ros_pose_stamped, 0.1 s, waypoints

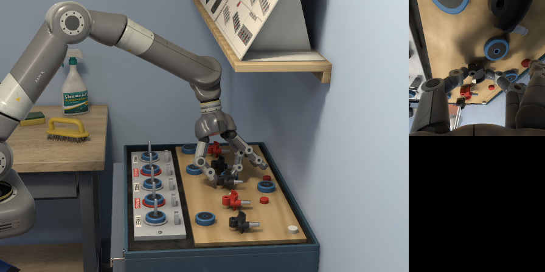R 674 -114 53, 6 -32 -95, 99 -10 9, 34, tips 0 -30 175, 30 114 166, 0 27 177, -30 110 169. Base. Camera -168 -1582 799, 44 83 -35, 89 -46 2
pose: {position: {x: 0.6738, y: -0.1144, z: 0.0530}, orientation: {x: 0.735, y: 0.657, z: -0.085, w: 0.141}}
gripper: {position: 0.0337}
thumb: {thumb_x: 0.0000, thumb_y: -0.0297, thumb_z: 0.1751}
index: {index_x: 0.0303, index_y: 0.1135, index_z: 0.1656}
middle: {middle_x: 0.0000, middle_y: 0.0274, middle_z: 0.1769}
ring: {ring_x: -0.0303, ring_y: 0.1103, ring_z: 0.1687}
base: {forward: 0.0000, left: 0.0000, turn_left: 0.000}

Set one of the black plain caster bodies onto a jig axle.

pose: {position: {x: 0.6691, y: -0.1161, z: 0.0743}, orientation: {x: 0.735, y: 0.658, z: -0.085, w: 0.141}}
gripper: {position: 0.0192}
thumb: {thumb_x: 0.0000, thumb_y: -0.0146, thumb_z: 0.1712}
index: {index_x: 0.0303, index_y: 0.1032, index_z: 0.1723}
middle: {middle_x: 0.0000, middle_y: 0.0055, middle_z: 0.1699}
ring: {ring_x: -0.0303, ring_y: 0.1040, ring_z: 0.1724}
base: {forward: 0.0005, left: 0.0000, turn_left: -0.001}
